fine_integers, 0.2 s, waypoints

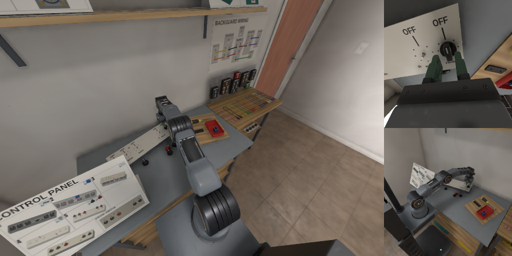R 692 -92 109, 2 0 -100, 20 -98 0, 29. Base. Camera 7 122 751, 59 -39 -71, -54 -84 0
69238,-9183,10909,-31243,-3181,-324,2944,0,0,0

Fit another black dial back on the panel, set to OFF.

65948,-8945,11499,-31370,651,-216,3006,-3,0,-1
